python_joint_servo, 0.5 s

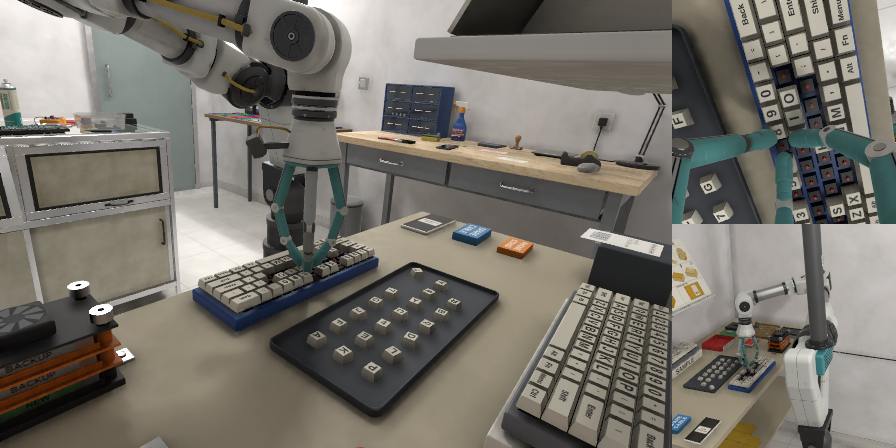R joints -21 110 20 112 -76 77 75, 430 -370 55, 0 0 -100, -69 73 0, 13, tips 0 -14 199, 10 6 199, -11 6 200. Torso joints 281. Base. Camera 801 -766 300, -60 73 -33, 76 65 7
arm.servo_j([-0.368, 1.923, 0.356, 1.950, -1.326, 1.339, 1.307])
arm.gripper.move(0.013)
arm.move_thumb(0.000, -0.014, 0.199)
arm.move_index(0.010, 0.006, 0.199)
arm.move_middle(-0.011, 0.006, 0.200)
torso.move(0.281)
base.move(0.000, 0.000, 0.000)

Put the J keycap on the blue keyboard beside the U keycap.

arm.servo_j([-0.661, 2.143, 0.475, 1.662, -1.179, 1.193, 1.259])
arm.gripper.move(0.025)
arm.move_thumb(0.000, -0.018, 0.199)
arm.move_index(0.017, 0.010, 0.200)
arm.move_middle(-0.016, 0.009, 0.199)
